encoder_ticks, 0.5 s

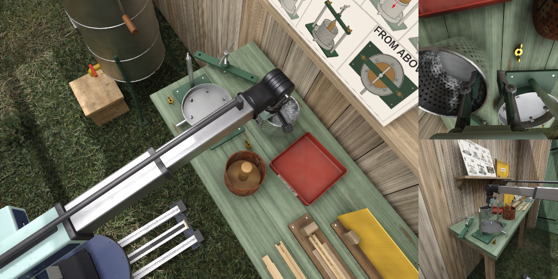R joints -3 94 228 248 0 -94 -87, 982 53 85, 0 0 -100, -100 -1 0, 32. Torso joints 583. Base. Camera 617 -218 1003, 17 32 -93, 86 -52 -2
2011,3114,228,248,2046,980,1054,32,583,0,0,2048

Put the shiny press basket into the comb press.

2011,3114,228,248,2046,980,1054,0,583,0,0,2048
